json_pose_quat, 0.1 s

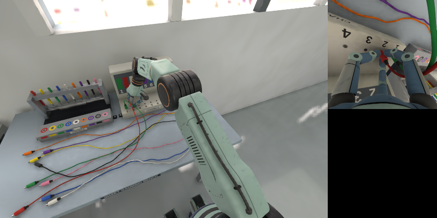R 641 112 65, 1 33 -94, 15 93 33, 10, tips 0 -13 144, 12 6 144, -11 7 144. Base. Camera 46 177 631, 62 -29 -73, -42 -91 0
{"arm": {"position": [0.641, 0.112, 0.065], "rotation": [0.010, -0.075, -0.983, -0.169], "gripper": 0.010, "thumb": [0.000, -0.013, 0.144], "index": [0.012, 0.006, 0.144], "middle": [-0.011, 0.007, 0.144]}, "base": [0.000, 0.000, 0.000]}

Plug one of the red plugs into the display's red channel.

{"arm": {"rotation": [0.009, -0.075, -0.983, -0.169], "gripper": 0.008, "thumb": [0.000, -0.017, 0.145], "index": [0.014, 0.008, 0.145], "middle": [-0.014, 0.008, 0.145]}}
